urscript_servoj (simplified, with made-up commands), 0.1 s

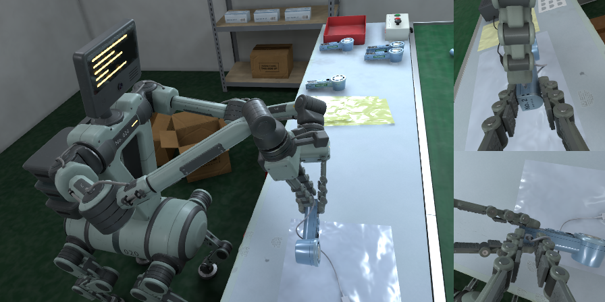R joints 111 34 -86 62 -79 90 -153, 712 -198 162, 30 22 -93, 10 -97 -20, 16. L joints 81 -2 -42 49 -95 74 -50, 716 -181 117, 13 -82 -55, -99 -7 -12, 28. Torso joints 140. Camera 819 -793 745, -34 73 -59, 94 32 -15
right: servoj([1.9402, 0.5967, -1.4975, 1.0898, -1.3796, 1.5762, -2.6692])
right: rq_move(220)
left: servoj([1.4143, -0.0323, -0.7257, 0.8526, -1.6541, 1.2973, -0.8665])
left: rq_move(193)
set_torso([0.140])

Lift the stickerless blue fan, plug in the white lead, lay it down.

right: rq_move(255)
left: servoj([1.4116, -0.0307, -0.7239, 0.8565, -1.6527, 1.2951, -0.8669])
left: rq_move(255)
